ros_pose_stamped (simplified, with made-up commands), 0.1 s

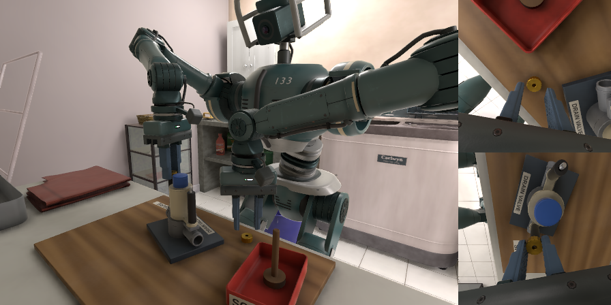R 413 -43 951, 0 0 -100, 95 32 0, 22. L 343 127 858, -1 -1 -100, 73 -68 0, 32. Base. Camera 714 437 1125, -70 -68 -23, -70 72 0
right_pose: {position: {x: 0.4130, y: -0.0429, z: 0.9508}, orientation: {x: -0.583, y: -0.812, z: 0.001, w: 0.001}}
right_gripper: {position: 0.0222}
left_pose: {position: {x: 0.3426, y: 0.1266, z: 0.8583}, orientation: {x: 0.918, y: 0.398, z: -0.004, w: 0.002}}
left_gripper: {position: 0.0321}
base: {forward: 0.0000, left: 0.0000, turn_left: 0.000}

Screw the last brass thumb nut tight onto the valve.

right_pose: {position: {x: 0.4136, y: -0.0437, z: 0.9518}, orientation: {x: -0.687, y: -0.726, z: -0.004, w: 0.000}}
right_gripper: {position: 0.0372}
left_pose: {position: {x: 0.3424, y: 0.1264, z: 0.8584}, orientation: {x: 0.918, y: 0.397, z: -0.004, w: 0.002}}
base: {forward: 0.0001, left: 0.0000, turn_left: 0.000}
